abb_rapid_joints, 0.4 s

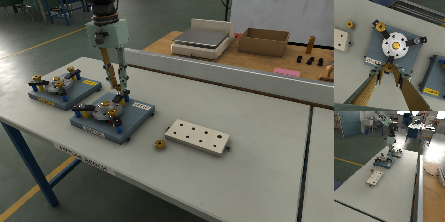R joints -25 52 72 0 56 -166, 896 402 136, 0 -1 -100, -19 98 -1, 32. Torso joints 159. Base. Camera 287 -204 579, 69 43 -58, 50 -86 -5
MoveAbsJ [-25.0,52.1,71.9,-0.4,56.1,-165.8], vmax, fine, tool0;
g_MoveTo 32.1;
Set_torso [158.6];
Set_base [0.0,0.0,0.0];

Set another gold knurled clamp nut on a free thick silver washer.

MoveAbsJ [-24.8,52.6,72.3,0.2,55.4,-166.3], vmax, fine, tool0;
g_MoveTo 22.1;
Set_base [0.0,-0.1,0.0];
